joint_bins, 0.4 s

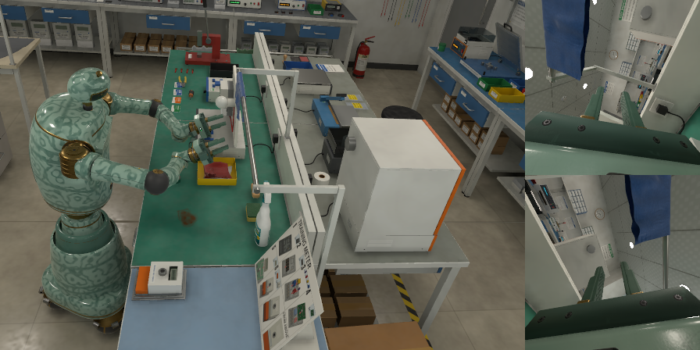R joints 98 21 -106 100 1 -108 54, 657 -64 1104, 90 -1 43, -43 -1 90, 30. L joints 75 39 -76 110 -20 -79 28, 660 159 1096, 93 -1 36, 36 0 -93, 31. Torso joints 246. Base. Camera 536 -1665 2107, 15 80 -58, 99 -12 9

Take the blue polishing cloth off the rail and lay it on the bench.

125 111 122 89 88 119 152 70 132 119 120 94 59 125 179 71 128 128 128 128
